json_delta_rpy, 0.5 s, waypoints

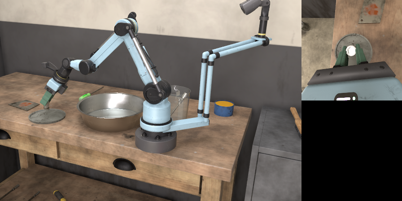R 400 355 78, 31 48 -82, 85 -53 1, 26. Camera -1021 462 586, 86 -37 -35, -39 -92 2

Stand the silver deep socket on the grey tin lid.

{"arm": {"position": {"x": 0.1, "y": -0.1, "z": -23.9}, "rotation": {"roll": -0.1, "pitch": 0.1, "yaw": 0.6}, "grip": 0.51}}
